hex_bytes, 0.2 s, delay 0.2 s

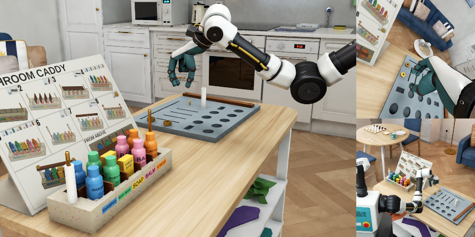R 10 259 1116, -3 100 0, -80 -2 60, 27, tips 15 26 124, 24 68 126, 7 68 125, -10 40 66, -21 40 59. Base. Camera 429, 0 32 95, 100 1 0

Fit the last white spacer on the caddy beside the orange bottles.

5EA8D383C8057EC8F2B24800800800800800800800800800800800800800800800800800800
